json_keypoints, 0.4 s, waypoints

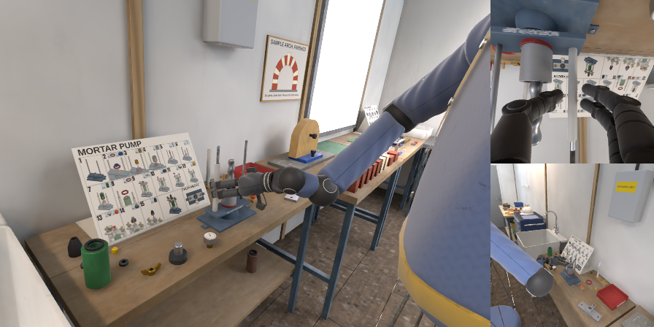R 732 -211 148, 92 10 -37, -9 99 5, 31, tips 0 -28 177, 15 26 178, -15 26 178. Base. Camera 149 402 528, 59 -74 -33, -76 -65 9
{"arm": {"points": [620.9, -222.9, 193.0, 734.0, -236.0, 147.2, 729.3, -185.1, 149.7], "thumb": [0.0, -27.6, 177.1], "index": [15.2, 26.2, 178.1], "middle": [-15.2, 25.9, 178.4]}, "base": [0.0, 0.0, 0.000]}

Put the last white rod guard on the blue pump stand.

{"arm": {"points": [579.0, -282.6, 202.9, 692.4, -290.5, 156.5, 685.0, -239.0, 158.9], "thumb": [0.0, -27.6, 177.0], "index": [15.2, 26.0, 178.0], "middle": [-15.2, 26.3, 178.3]}}
